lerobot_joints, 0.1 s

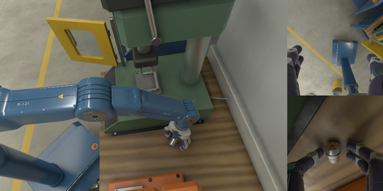R joints 97 46 43 -13 -60 51, 470 -635 20, -18 2 -98, 0 -100 -2, 45, tips 0 -32 146, 12 30 147, -12 31 147. L joints 162 0 82 0 -79 90, 546 225 460, 0 0 -100, 0 -100 0, 126, tips 0 75 145, 12 -74 147, -12 -74 147. Torso joints 794. Camera 237 -724 817, 36 38 -85, 61 -78 -8
{"right_j1.pos": 96.9, "right_j2.pos": 46.2, "right_j3.pos": 43.3, "right_j4.pos": -12.6, "right_j5.pos": -59.6, "right_j6.pos": 51.4, "right_grip.pos": 36, "right_thumb_x.pos": 0.0, "right_thumb_y.pos": -31.6, "right_thumb_z.pos": 145.6, "right_index_x.pos": 11.5, "right_index_y.pos": 30.1, "right_index_z.pos": 146.7, "right_middle_x.pos": -11.5, "right_middle_y.pos": 30.6, "right_middle_z.pos": 146.6, "left_j1.pos": 161.6, "left_j2.pos": 0.0, "left_j3.pos": 82.1, "left_j4.pos": 0.0, "left_j5.pos": -78.6, "left_j6.pos": 90.0, "left_grip.pos": 100, "left_thumb_x.pos": 0.0, "left_thumb_y.pos": 75.1, "left_thumb_z.pos": 145.4, "left_index_x.pos": 11.5, "left_index_y.pos": -74.1, "left_index_z.pos": 146.5, "left_middle_x.pos": -11.5, "left_middle_y.pos": -74.1, "left_middle_z.pos": 146.5, "t1.pos": 794.5}

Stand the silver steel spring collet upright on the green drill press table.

{"right_j1.pos": 98.0, "right_j2.pos": 46.4, "right_j3.pos": 44.7, "right_j4.pos": -13.5, "right_j5.pos": -59.1, "right_j6.pos": 52.0, "right_grip.pos": 33, "right_thumb_x.pos": 0.0, "right_thumb_y.pos": -29.1, "right_thumb_z.pos": 145.1, "right_index_x.pos": 11.5, "right_index_y.pos": 28.1, "right_index_z.pos": 146.2, "right_middle_x.pos": -11.5, "right_middle_y.pos": 28.6, "right_middle_z.pos": 146.1, "left_j1.pos": 161.6, "left_j2.pos": 0.0, "left_j3.pos": 82.1, "left_j4.pos": 0.0, "left_j5.pos": -78.6, "left_j6.pos": 90.0, "left_grip.pos": 100, "left_thumb_x.pos": 0.0, "left_thumb_y.pos": 75.2, "left_thumb_z.pos": 145.4, "left_index_x.pos": 11.5, "left_index_y.pos": -74.1, "left_index_z.pos": 146.5, "left_middle_x.pos": -11.5, "left_middle_y.pos": -74.1, "left_middle_z.pos": 146.5, "t1.pos": 794.4}
